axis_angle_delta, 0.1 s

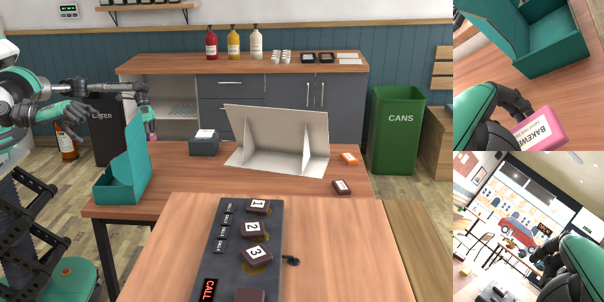R 532 -303 387, 68 13 -72, 71 12 70, 55, tips 15 -1 124, 15 94 125, 6 43 74, -10 40 66, -21 39 60. L 524 295 99, 1 0 -100, -31 95 0, 44, tips 15 -17 125, 23 -76 125, 6 -76 125, -10 -42 56, -22 -42 51. Base. Camera 1001 -1383 814, -6 90 -43, 100 5 -5

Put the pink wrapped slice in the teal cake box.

right position: 0.0 0.0 0.0; gripper: 5.4; thumb: 0.0 0.0 0.0; index: 0.0 -0.1 0.0; middle: 0.0 0.0 -0.1; ring: -0.1 0.0 0.0; little: 0.0 0.1 0.0
left position: -1.3 -1.8 0.7; rotation: -0.07 0.03 1.00 6.5; gripper: 2.9; thumb: 0.1 -1.1 -0.2; index: -0.1 0.6 -0.1; middle: 0.0 0.6 -0.2; ring: 0.0 0.0 0.0; little: 0.1 0.1 0.1
base: 0.0 0.0 0.0
